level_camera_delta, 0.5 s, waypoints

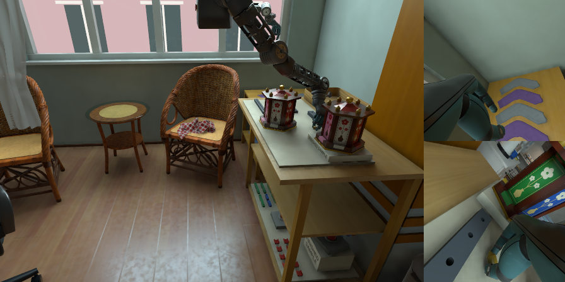R 544 567 1239, -25 97 -2, 13 1 -99, 8, tips 15 31 124, 15 63 126, 7 44 73, -10 40 65. L 469 228 2073, 0 100 0, -83 0 -56, 14, tips 15 -26 124, 15 -68 126, 6 -44 74, -10 -40 66. Base. Camera 1375, 0 47 88, 100 0 0

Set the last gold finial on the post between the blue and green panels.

R501478502500500500492t501509498i501492498m500500494r500500494 L500500500500500500499t500501500i500500500m500500500r500500500 B500500500
